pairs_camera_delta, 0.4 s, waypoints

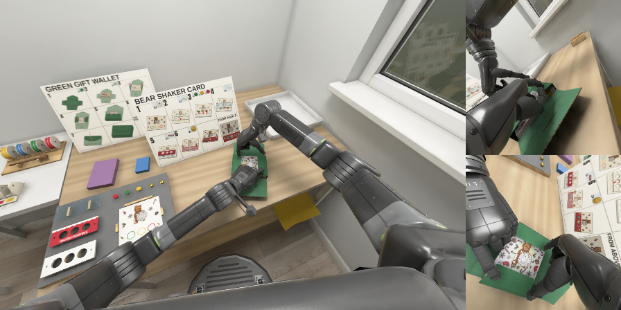R 75 -7 744, 29 63 72, -95 7 32, 67, tips 15 -12 123, 15 97 126, 6 44 74, -10 40 66, -21 39 59. L 80 109 710, 26 30 92, -56 82 -11, 0, tips 33 -78 94, 29 -110 121, 5 -40 64, -10 -37 58, -22 -37 54. Base. Head -7 50. Camera 1429, 0 -63 -78

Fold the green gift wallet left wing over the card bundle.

R: position x=+0 y=+0 z=+0 rotation rx=+0.0 ry=+0.1 rz=+0.0 grip=+3 thumb thumb_x=+0 thumb_y=+0 thumb_z=+0 index index_x=+0 index_y=+6 index_z=-2 middle middle_x=+0 middle_y=+0 middle_z=+1 ring ring_x=+0 ring_y=+0 ring_z=+0 little little_x=+0 little_y=+0 little_z=+0 | L: position x=+0 y=+0 z=+0 rotation rx=+0.0 ry=+0.0 rz=+0.0 thumb thumb_x=+0 thumb_y=+0 thumb_z=+0 index index_x=+0 index_y=+2 index_z=+1 middle middle_x=+0 middle_y=+0 middle_z=+0 ring ring_x=+0 ring_y=+0 ring_z=+0 little little_x=+0 little_y=+0 little_z=+0 | base forward=+0 left=+0 turn_left=+0.0
